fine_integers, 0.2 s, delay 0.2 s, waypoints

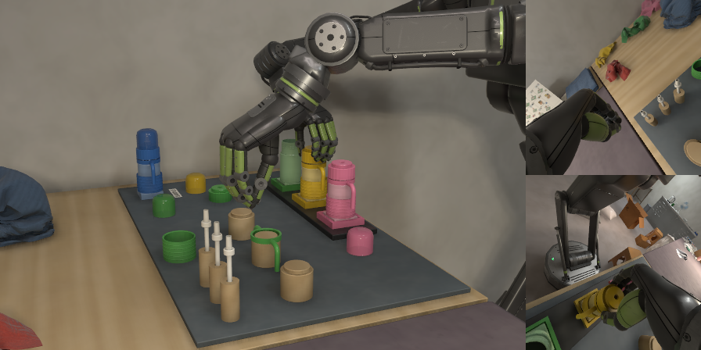R 370 -280 135, 0 -1 -100, -53 85 -1, 47, tips 15 16 124, 21 78 125, 4 78 125, -12 71 121, -28 74 109. L 681 178 215, 0 -1 -100, -98 17 0, 0, tips 15 -41 124, 22 -51 126, 4 -50 125, -12 -51 121, -28 -53 110. Base. Camera 939 912 470, -34 -90 -28, -94 35 -1
37036,-27997,13497,8611,-30185,222,4658,1463,1623,12421,2080,7807,12541,364,7755,12548,-1242,7134,12146,-2789,7355,10933,68059,17751,21539,20145,-24025,105,0,1489,-4132,12425,2162,-5122,12592,389,-4978,12496,-1235,-5105,12149,-2786,-5291,10955,0,0,0

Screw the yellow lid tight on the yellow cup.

37024,-27936,13171,-4501,-31149,304,3198,1853,5476,11123,1989,5398,11946,468,6148,12139,-1242,6981,12146,-2786,7205,10933,68018,17717,21582,20103,-24132,132,25,1495,-4479,12299,2120,-4824,12494,394,-5002,12565,-1235,-5097,12150,-2778,-5286,10955,-3,-13,1
